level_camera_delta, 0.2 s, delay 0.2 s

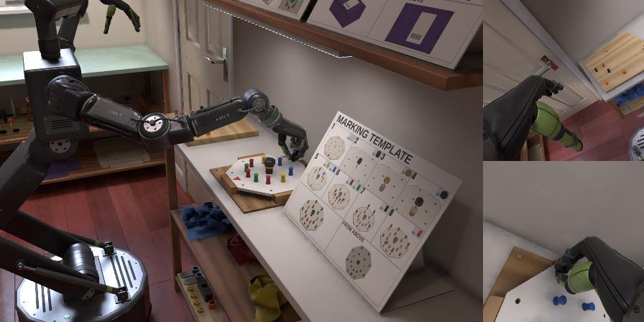R 158 632 1388, 9 100 1, 98 -9 18, 2, tips 15 38 123, 24 54 125, 5 56 124, -10 43 56, -22 42 51. L -448 342 1886, 0 100 0, -92 0 -38, 96, tips 15 12 123, 21 -106 124, 4 -106 125, -13 -107 122, -28 -104 102. Base. Camera 685, 0 42 91, 100 0 0

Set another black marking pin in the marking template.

R500498501500500501502t500498500i500502500m500502500r500500500l500500500 L502500499500500500500 B500500500
